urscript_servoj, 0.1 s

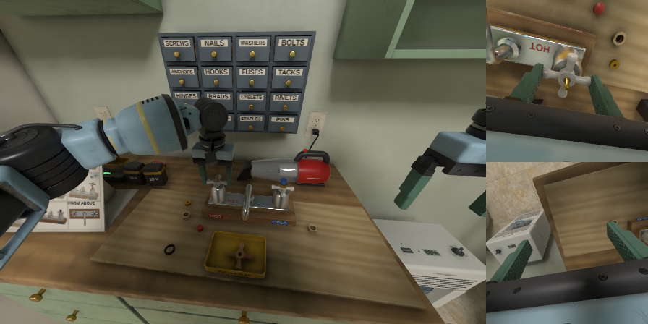R joints 140 58 -88 109 -68 108 -126, 425 -302 244, -1 0 -100, 0 100 0, 110. L joints 124 25 -92 78 98 -95 53, 573 142 131, 0 1 -100, 0 100 1, 67. Torso joints 432. Base. Head 7 32. Camera 189 11 453, 84 11 -54, 12 -99 0
servoj([2.4455, 1.0188, -1.5351, 1.8998, -1.1847, 1.8913, -2.1960]) # right
rq_move(0) # right
servoj([2.1647, 0.4428, -1.6003, 1.3684, 1.7113, -1.6527, 0.9318]) # left
rq_move(100) # left
set_torso([0.432])
set_base([0.000, 0.000, 0.0000])
set_head([0.1248, 0.5668])

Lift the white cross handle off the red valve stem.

servoj([2.1975, 0.4318, -1.5763, 1.3425, 1.7310, -1.6968, 0.9228]) # left
rq_move(118) # left
